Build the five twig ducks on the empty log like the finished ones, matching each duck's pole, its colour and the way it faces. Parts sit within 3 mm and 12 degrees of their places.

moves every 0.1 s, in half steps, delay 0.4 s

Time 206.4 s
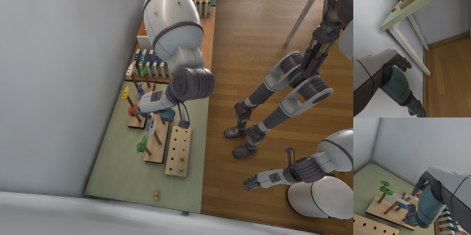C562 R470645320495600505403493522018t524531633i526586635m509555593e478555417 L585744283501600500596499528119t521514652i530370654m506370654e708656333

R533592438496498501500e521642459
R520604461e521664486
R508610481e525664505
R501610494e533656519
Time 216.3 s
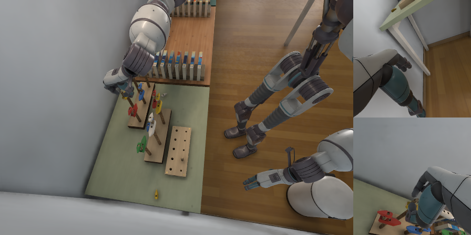C562 R423656363492600501405492529012t524534634i526578635m509554582e483606467 L584744283500600500596500528119t521514652i530370654m506370654e708656333

R543498372489490502500e501512406
R543500372489488502500e505510405
R545514372490488500500e512516404
R545526372490490500500e518520406
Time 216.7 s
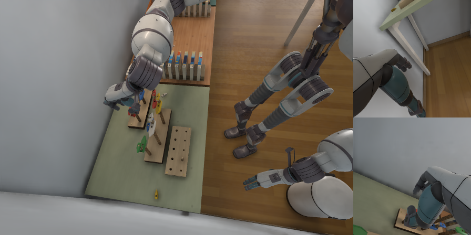C562 R431653339491600495403493523022t524528633i525587635m508555591e480607449 L585744283501600500596499528119t521514652i530370654m506370654e708656333

R545556372490490500500e526534405
R543584370487490501500e536544405
R543602372487490501500e544550405
R542604376487490501500e553548405
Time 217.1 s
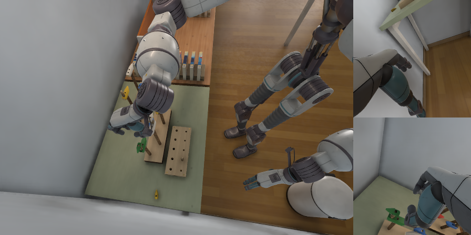C562 R440654312492599488401494516021t524529633i525587635m508554592e481609429 L585744283501600500596499528119t521514652i530370654m506370654e708656333

R537612389490490500500e555550413
R529610408492492500500e554546426
R520614443494496501500e547546449
R510608473e541542470
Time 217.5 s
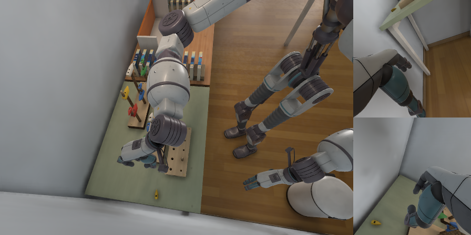C562 R449668285493598480401495509021t524529633i525587635m508554592e488617409 L584744283500600500596500528119t521514652i530370654m506370654e708656333

R501600494e534538485
R498584502498498502500e528532492
R497560504e519524498
R499532504e510512500
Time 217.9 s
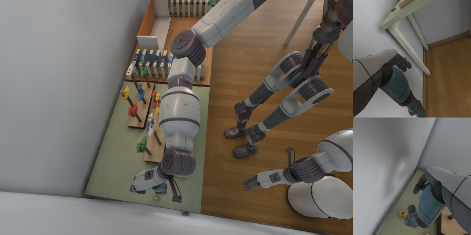C562 R456691265495597476400496504021t524529633i525587635m508554592e499626392 L585744283501600500596499528119t521514652i530370654m506370654e708656333

R502514502e504506501
hold
hold
hold
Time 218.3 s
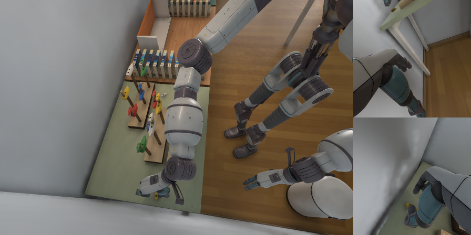C562 R456708264495596474400496503021t524529633i525587635m508554592e505633389 L584744283500600500596500528119t521514652i530370654m506370654e708656333

hold
R498512500500502500500t500503500i500496500
R498524502t500505500i500495500
R500532500500502500500
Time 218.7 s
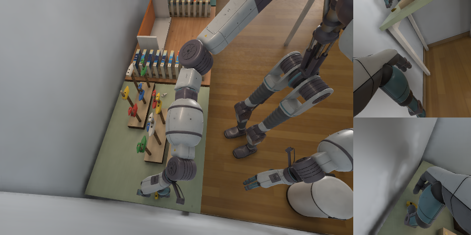C562 R456709264495596474400495503021t524529633i525587635m508554592e505633389 L585744283500600500596500528119t521514652i530370654m506370654e708656333

R500530500i500495500
R500524500i500495500
R500516502t500501500i500495500
R500506500t500502500i500495500
Rt500503500i500495500
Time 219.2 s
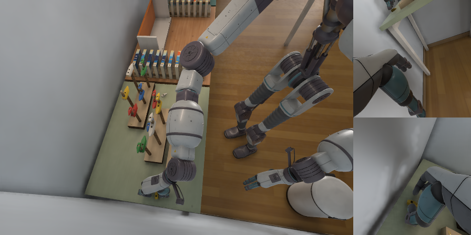C562 R456714264494596474400495504014t524534633i526583635m508554592e508635387 L585744283500600500596499528119t521514652i530370654m506370654e708656333

Rt500504500i501495500
Rt500504500i501495500
Ri501495500
Rt500503500i500495500
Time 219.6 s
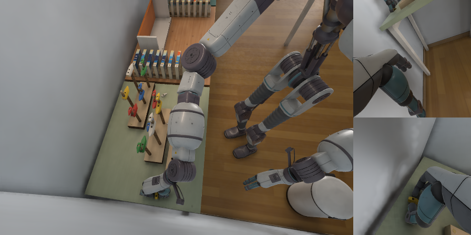C562 R456717264494596474400495504010t524535633i526577636m508554592e509636387 L585744283500600500596500528119t521514652i530370654m506370654e708656333

Rt500499499i500499499
Rt500501499i500498498m500500499
R500500500t501504498i501496497m501500496
R500494500t501506498
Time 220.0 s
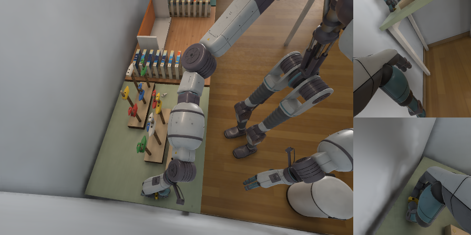C562 R456717264494596474400495504003t524539633i527571636m508554592e509636387 L585744283500600500596500528119t521514652i530370654m506370654e708656333

R500482500t501505498m500500496
R500456500t501506498i501495498m500500496e480482510
R500430500m500500496e470472514
R498404500m500500496e464464517
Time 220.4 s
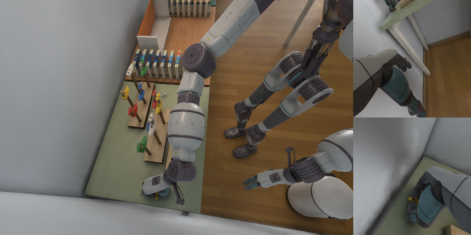C562 R456717264494596474400495504002t524539633i527570635m509554590e509636387 L585744283500600500596500528119t521514652i530370654m506370654e708656333

R501394504m500500496e463462521
R505388517500494498500e455462540
R510388539500488498500m500500496e448462565
R521388576500478498500e437464607
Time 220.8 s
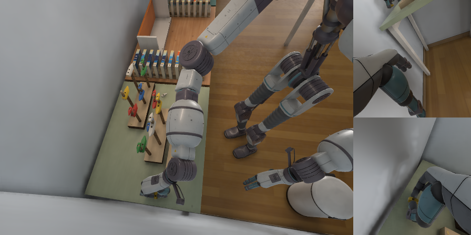C562 R456709264494596474400495504002t524540633i527570635m509554586e505633389 L584744283500600500596500528119t521514652i530370654m506370654e708656333

R529386606500468500500e431460643
R534388630500462498500m500501498e437456665
R539388637500458498500e448448669
R541392637501456496500e463444670
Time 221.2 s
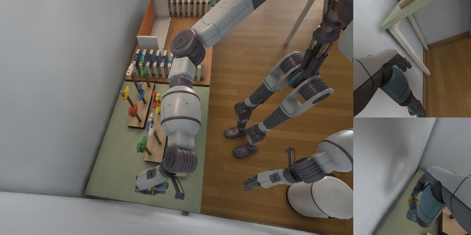C562 R458683269495596473400495499001t524540633i527570635m509555581e493623403 L585744283500600500596500528119t521514652i530370654m506370654e708656333

R543408638503456496500e476444667
R541432637503456496500e492450666
R540460639501456496500e508458667
R539486639501456496500e525466667
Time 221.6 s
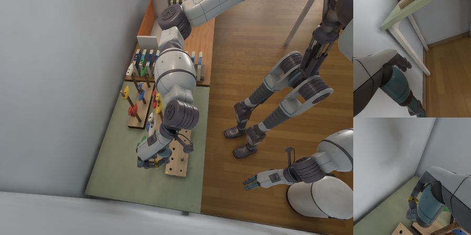C562 R466660295501596473404494473002t524540633i527570635m509555578e482614437 L584744283500600500596500528119t521514652i530370654m506370654e708656333

R539508639501458496500e540472663
R541534637500458498500e553478658
R541564637501456496500e565484650
R541592637501456496500e573490640
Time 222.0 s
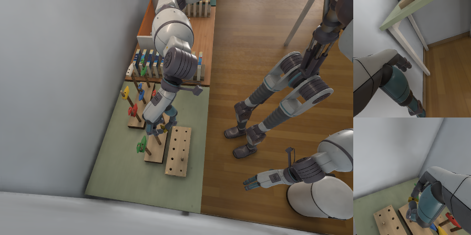C562 R474648320509596475415494448002t524540633i527570635m509556578e482607463 L585744283500600500596500528119t521514652i530370654m506370654e708656333

R537604634500458498500e576488624
R537616628500462498500e571490603
R532616613500466498500
R522618580501476496500
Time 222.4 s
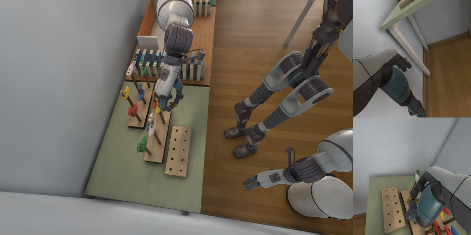C562 R483654348516597480434495425002t524540633i527570635m509556578e492602495 L585744283500600500596500528119t521514652i530370654m506370654e708656333

R511614545500486498500
R504616519500494498500
R501614506e498542479
R500602500e495538474
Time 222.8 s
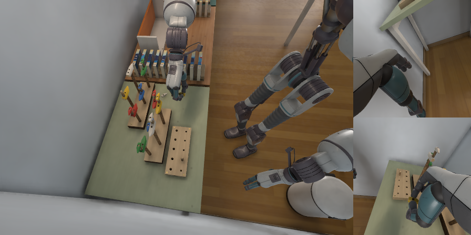C562 R491676374521597485456495410002t524540633i527570635m509556578e506601516 L585744283500600500596500528119t521514652i530370654m506370654e708656333

R500584500
R502556500
R500530500
R498510500
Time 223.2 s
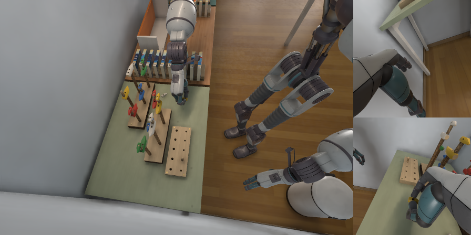C562 R492703380523596486462496407002t524540633i527570635m509556578e509610515 L585744283501600500596499528119t521514652i530370654m506370654e708656333

R500502500
hold
hold
hold
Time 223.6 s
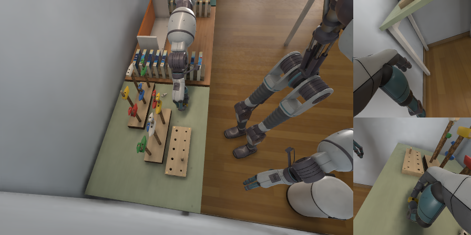C562 R492713380523596486462496407002t524540633i527570635m509556578e509613513 L584744283500600500596500528119t521514652i530370654m506370654e708656333

R498504500500502502500
R498510500
R500512500501504504500
R500512500501504504500
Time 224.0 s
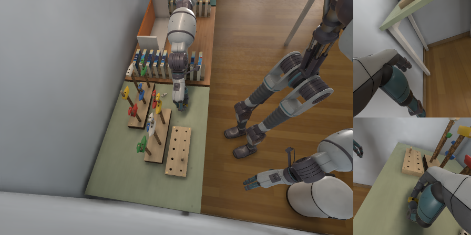C562 R492713380523596486462496407002t524540633i527570635m509556578e509613513 L585744283500600500596500528119t521514652i530370654m506370654e708656333

R500512500
R498512500
R500510500
R500506500
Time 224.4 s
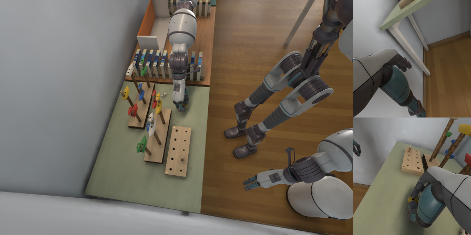C562 R492715380520597486460495408002t524540633i527570635m509556578e510616513 L585744283500600500596499528119t521514652i530370654m506370654e708656333

hold
hold
Rt500505498
R500498500t500502499i500498499
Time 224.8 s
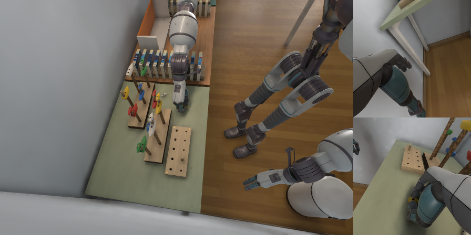C562 R492717380520597486460495408002t524540633i527570635m509556578e510617513 L585744283500600500596499528119t521514652i530370654m506370654e708656333

Rt500499500i500501500
hold
R500502500t500499500i500501500
R500500500500502500500t500499500i500501500
R500490500500506500500t501497500i500502500
